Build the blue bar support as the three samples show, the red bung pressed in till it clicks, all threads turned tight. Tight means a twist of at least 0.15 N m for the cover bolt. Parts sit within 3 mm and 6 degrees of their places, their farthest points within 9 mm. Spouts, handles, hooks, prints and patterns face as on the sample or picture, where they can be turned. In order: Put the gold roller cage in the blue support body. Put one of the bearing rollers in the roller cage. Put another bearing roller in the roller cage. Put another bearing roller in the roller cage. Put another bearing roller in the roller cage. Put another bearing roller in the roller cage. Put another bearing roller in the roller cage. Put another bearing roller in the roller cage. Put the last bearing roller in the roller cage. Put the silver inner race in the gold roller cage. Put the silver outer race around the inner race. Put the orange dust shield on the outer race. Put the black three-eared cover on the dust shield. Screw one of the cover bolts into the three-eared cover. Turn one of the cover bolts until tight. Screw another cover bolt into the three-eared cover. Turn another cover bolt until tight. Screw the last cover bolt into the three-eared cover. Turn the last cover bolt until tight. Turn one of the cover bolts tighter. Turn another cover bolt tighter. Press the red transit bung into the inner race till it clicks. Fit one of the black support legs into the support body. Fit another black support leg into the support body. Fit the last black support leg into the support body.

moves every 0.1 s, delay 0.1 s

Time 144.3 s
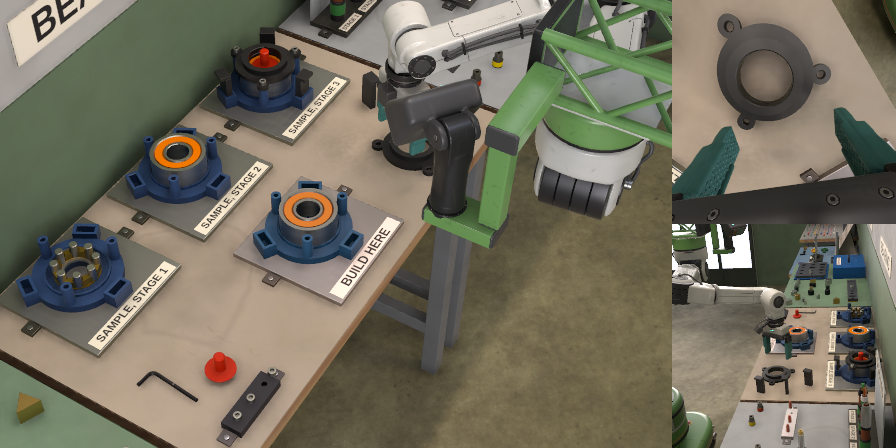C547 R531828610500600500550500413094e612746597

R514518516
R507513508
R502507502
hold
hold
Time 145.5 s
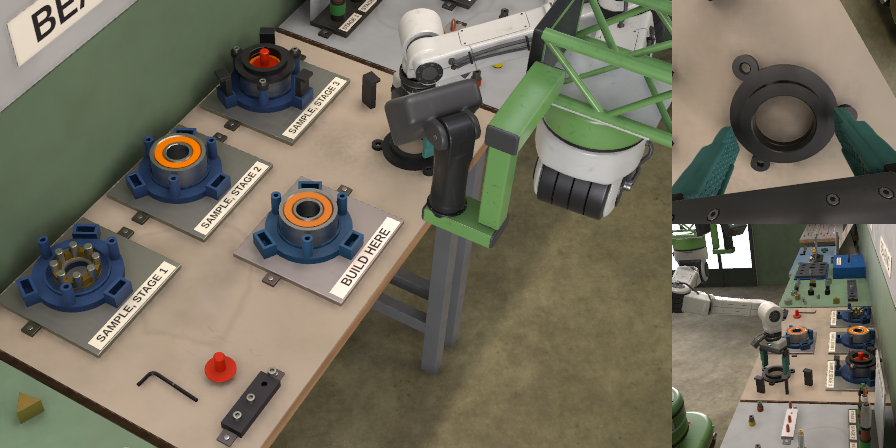C547 R536837617500600500550500413094e616753596

R499508500
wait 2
R500500500
R500500500500500500487
hold
R500501499
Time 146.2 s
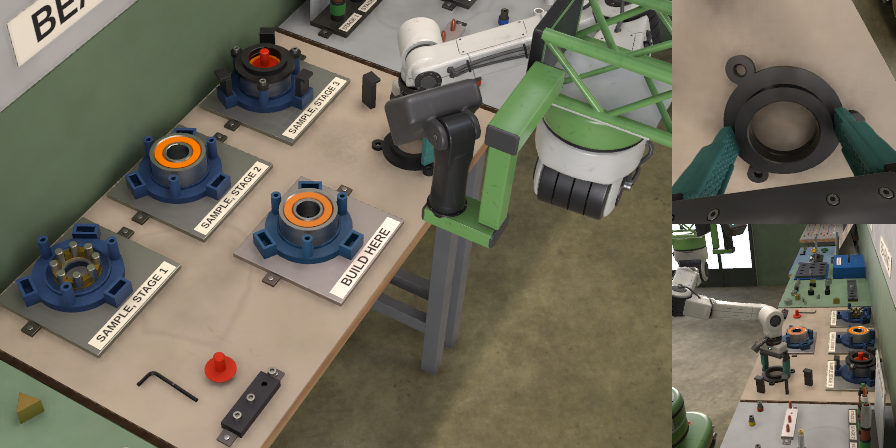C547 R536841617500600500550500413094e615756596

hold
R500500500
hold
hold
R500499500500500500493
R500499500500500500504
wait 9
R500493500e500494500
R500487500e501489500
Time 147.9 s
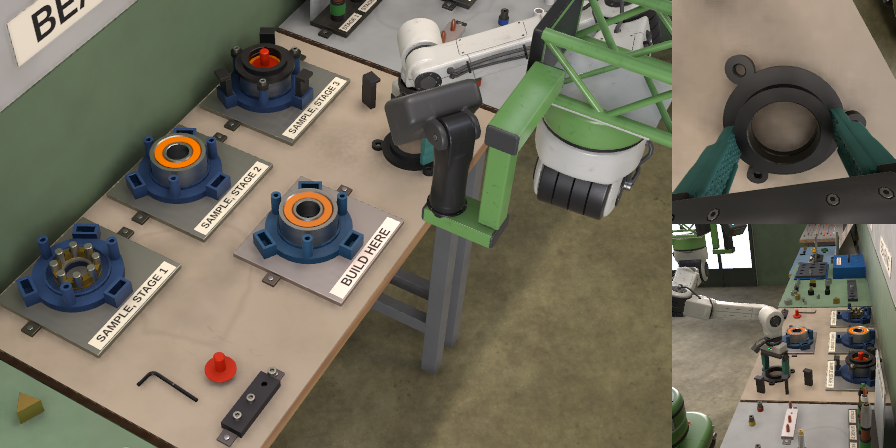C547 R536841617500600500550500413087e615756596

R498477498500501500500e501483500
R495467494500503500500
R486461485501505500500
R478467474500506500500
R471473466500507500500e478487506
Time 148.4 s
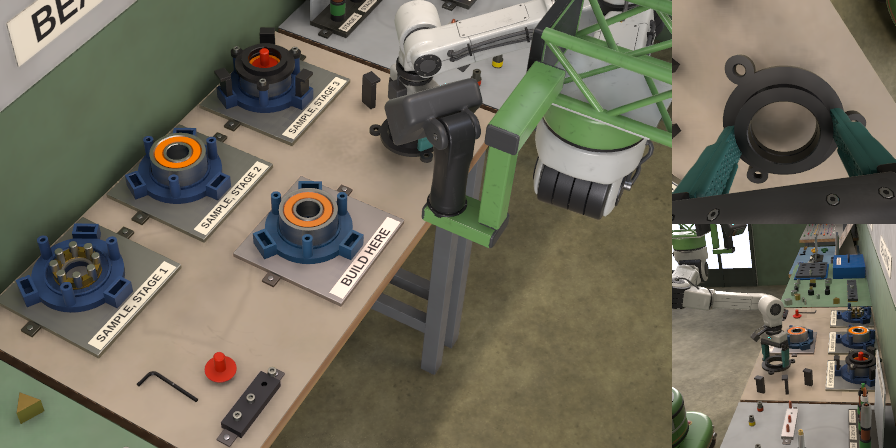C547 R533829614500600500546500411087e615748597

R469477464500507500500e473489507
R467482462500507500500e470490507
R466486461500507501500e466492506
R466489461500507501500e465495506
R465489461500506501500e462497505
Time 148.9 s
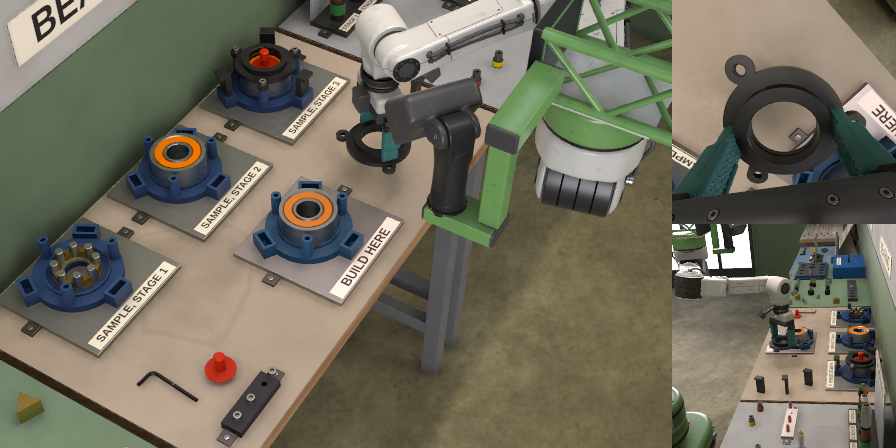C547 R517819595500600500534500406087e601742600

R465492460499506500500e459499504
R466496460499507500500e455499501
R466498461500507500500
R467501462500507500500
R471505467500507500500
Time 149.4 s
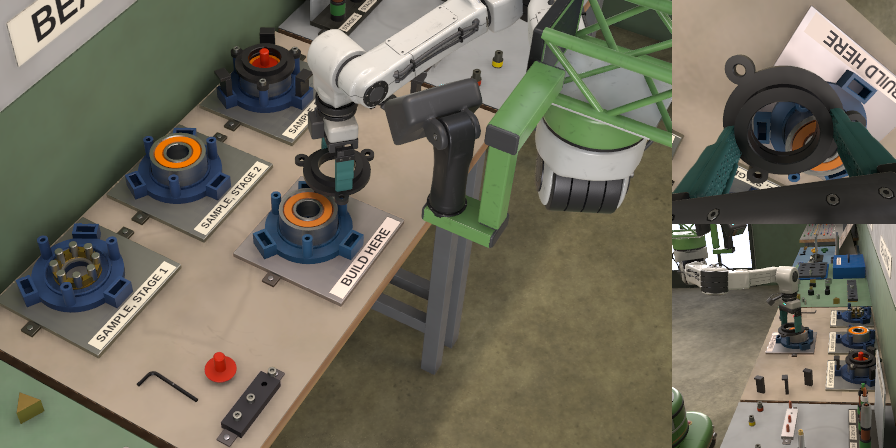C547 R498817574500600500522500402087e578742602

R478509474500507501500
R487510485500506501500
R494508493500504500500e492505499
R498503498500502500500e496500499
R500499499e500498500
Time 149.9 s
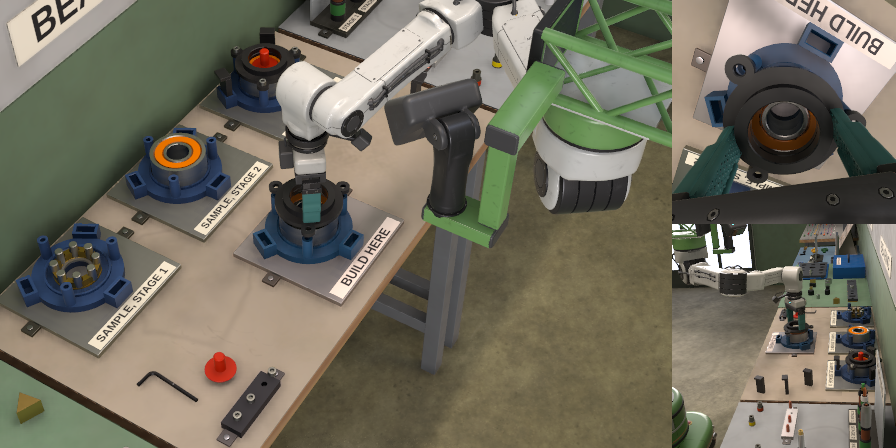C547 R488822562500600500511500401087e564747600

Re500499500
hold
hold
hold
hold
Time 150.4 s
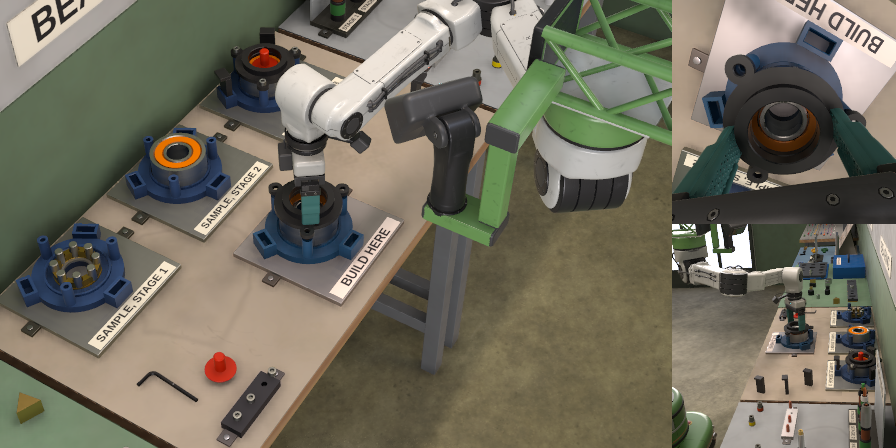C547 R488822562500600500510500401087e563747600

R500499500
R500501500
R500503500
R500503500
R500502500
R501500499
